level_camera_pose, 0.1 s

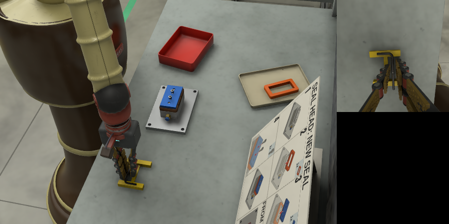R -192 1072 830, 0 100 0, -97 0 26, 15. Camera 1945, -6 72 69, 100 8 0
R452768457500600500403500526015

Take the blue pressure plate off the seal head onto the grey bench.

R452766457500600500403500526014
